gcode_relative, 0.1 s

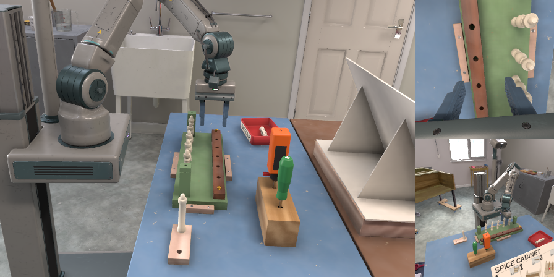R 441 -53 148, 1 0 -100, -100 9 -1, 54. Base. Camera 310 -1101 563, 10 91 -41, 99 -9 5

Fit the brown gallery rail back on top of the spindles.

G91 G1 X2.5 Y-1.7 Z-13.6
